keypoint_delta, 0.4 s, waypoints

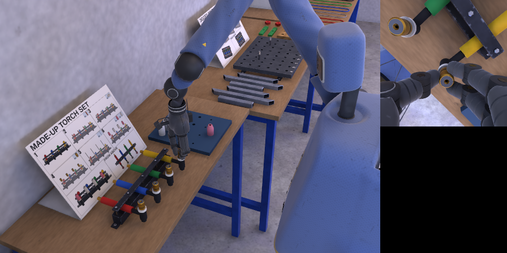R -79 913 1129, 0 100 0, -34 0 94, 7, tips 0 -15 176, 15 14 178, -15 15 177. Base. Camera 998, -3 58 81, 100 5 0

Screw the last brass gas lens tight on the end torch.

R497499500482501508519500493t500517492i500488495m500489495 B500500500
